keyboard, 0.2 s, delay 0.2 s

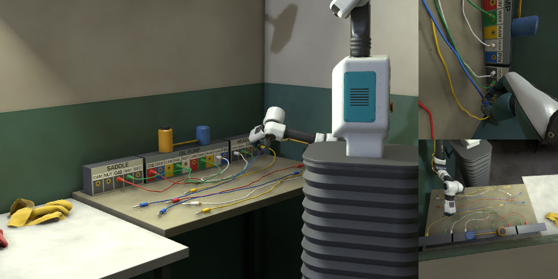R 224 537 2439, 33 73 59, -91 7 42, 2, tips 15 34 124, 16 58 126, 7 45 63, -10 43 56, -22 42 51. Base. Camera 1442, 0 20 98, 100 1 0

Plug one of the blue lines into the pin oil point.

> a2 f2 w12 q8 l1 x2 thumb 0 -1 1 index 0 1 1
